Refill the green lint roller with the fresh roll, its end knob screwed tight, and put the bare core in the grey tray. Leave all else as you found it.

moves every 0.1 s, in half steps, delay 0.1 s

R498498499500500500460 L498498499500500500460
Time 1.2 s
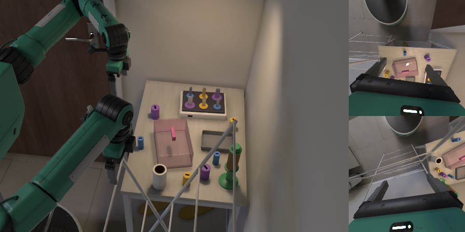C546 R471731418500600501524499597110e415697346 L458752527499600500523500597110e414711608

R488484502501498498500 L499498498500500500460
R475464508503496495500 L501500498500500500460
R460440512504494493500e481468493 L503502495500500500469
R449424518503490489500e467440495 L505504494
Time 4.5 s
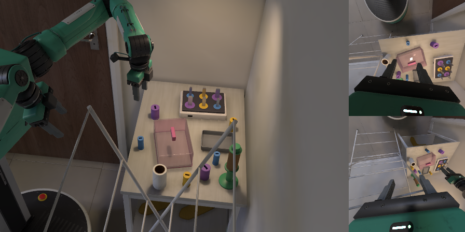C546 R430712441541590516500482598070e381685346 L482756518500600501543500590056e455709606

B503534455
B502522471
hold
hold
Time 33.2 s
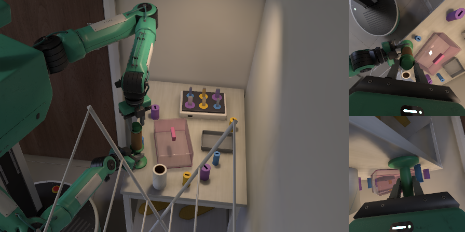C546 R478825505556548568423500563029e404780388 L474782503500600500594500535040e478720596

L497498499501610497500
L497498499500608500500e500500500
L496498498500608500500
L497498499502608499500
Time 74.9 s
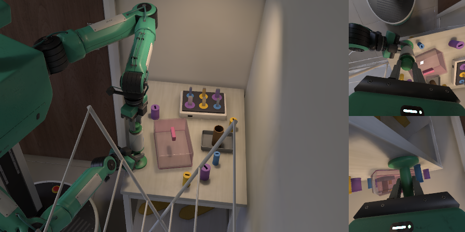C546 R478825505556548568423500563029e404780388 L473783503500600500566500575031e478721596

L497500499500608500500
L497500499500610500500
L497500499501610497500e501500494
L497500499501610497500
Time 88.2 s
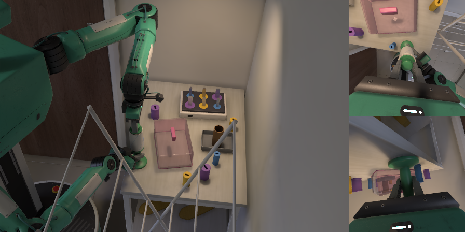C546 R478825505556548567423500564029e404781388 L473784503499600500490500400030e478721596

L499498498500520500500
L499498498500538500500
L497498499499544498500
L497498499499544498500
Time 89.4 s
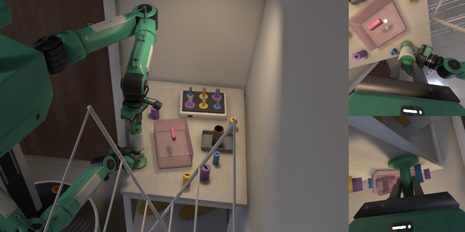C546 R478825505556548567423500564040e404781388 L473784503499600500447500415030e478722596

hold
R496496498500500500526
R489490488
R479482476
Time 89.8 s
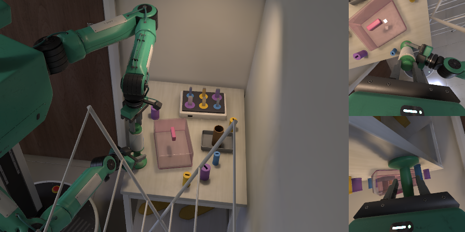C546 R477825504556548567423500564066e403780386 L473784503499600500447500415030e478722596

R469472461
R460466452 L496492498
R455462448 L499468498500496500500
R456462450 L501438497499492498500
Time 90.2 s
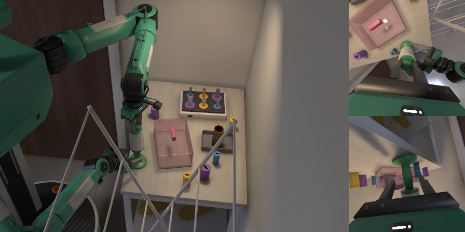C546 R470819495556548567423500564066e397777375 L473783503499600500447500415030e478721596

R460464452 L506410491496486501500e497468499
R466470460 L516396482493480500500e500462493
R474478472 L532394469490474500500e505464487
R482486481 L543404461487472502500e509470477
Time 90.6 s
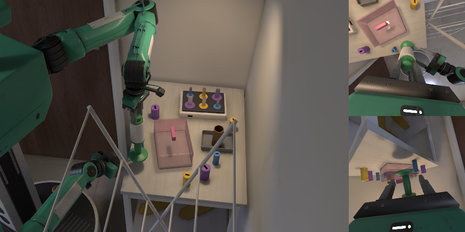C546 R462812486556548567423500564066e391772366 L477764500500600496458497409030e478714595

L558414453483470504500e511472473
R496498498 L566426448483468504500
L577438445483466504500
L583450448485466506500
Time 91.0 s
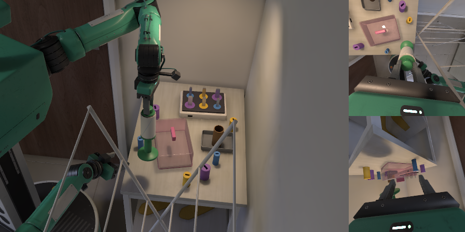C546 R461811484556548567423500564066e391772365 L491747490498599485481485403030e481709588

L590462451487466506500e520488458
R497498499 L595470455490464507500e521488452
L602482462495464506500e522490447
L605494472500464507500e523494441
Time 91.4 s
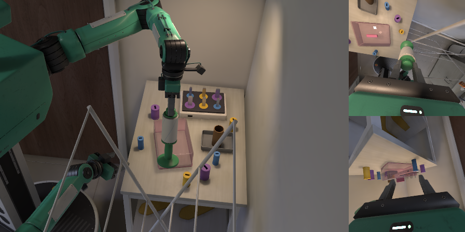C546 R461811484556548567423500564066e391772365 L512740479498597476509476403030e486706578

L606506481504464507500e522496439
L606516488506464505500e521496435
L604526497511466505500e519500432
L602538503515466504500e519506424
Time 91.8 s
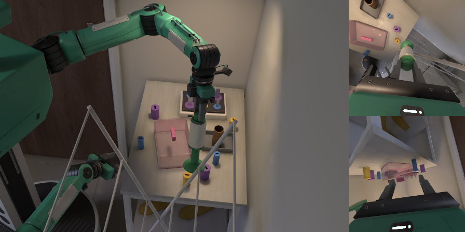C546 R461811484556548567423500564066e391772365 L535742475498598479535481408030e490705564

L596550510517466503500e517514426
L589560514517466500500e518518423
L579574516517468500500e514526425
L563584515516472499500e512534432
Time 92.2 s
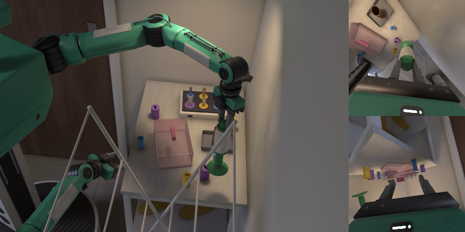C546 R461811484556548567423500564066e391772365 L557754477499600491558493419030e493709549

L548596513513474498500e509544443
L531600510511476498500e508552456
L514590507506482498500e505546472
L502570503502490499500e505536482
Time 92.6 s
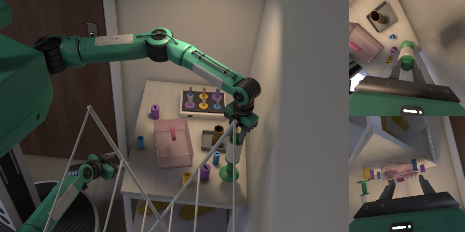C546 R461811484556548567423500564066e391772365 L567775480500600499572500431030e495718541

L497546502e502526489
L496528501
L496510501
hold
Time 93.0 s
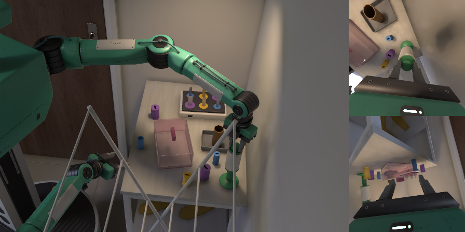C546 R461811484556548567423500564066e391772365 L567785480500600499574499433030e495721541

L496498501
hold
L496500501500500500511
hold
hold
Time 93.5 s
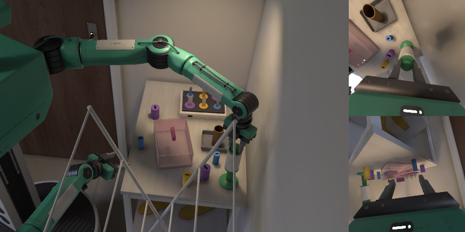C546 R461811484556548567423500564066e391772365 L567785480500600499574499433041e495721541

hold
L497494499500500500524
L497476499
L494456499
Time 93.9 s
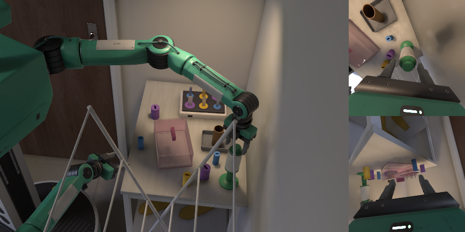C546 R461811484556548567423500564066e391772365 L567784480500600499574500433065e495721541

L480440499
L462434501
L443438505e495464539
L428448505
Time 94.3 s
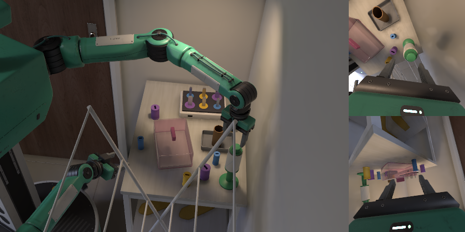C546 R461811484556548567423500564066e391772365 L560771480500600499574499433065e494714549

L426462505
L432472503
L448480502
L464488500
